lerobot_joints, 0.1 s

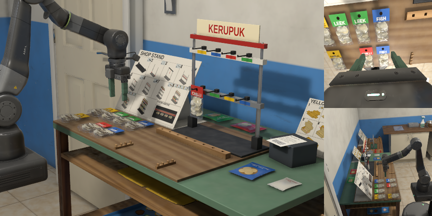R joints 5 24 90 0 65 -5, 496 -106 152, 2 -1 -100, -1 -100 1, 76. Torso joints 392. Base. Camera -591 -1712 617, 61 75 -26, 78 -63 1
{"j1.pos": 5.1, "j2.pos": 24.1, "j3.pos": 89.6, "j4.pos": -0.5, "j5.pos": 65.4, "j6.pos": -4.5, "grip.pos": 69, "t1.pos": 391.7, "forward.pos": 0.0, "left.pos": 0.0, "turn_left.pos": 0.0}

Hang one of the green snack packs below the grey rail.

{"j1.pos": -0.3, "j2.pos": 31.3, "j3.pos": 82.7, "j4.pos": -0.1, "j5.pos": 74.3, "j6.pos": 0.7, "grip.pos": 69, "t1.pos": 391.7, "forward.pos": 0.0, "left.pos": -0.1, "turn_left.pos": 0.0}
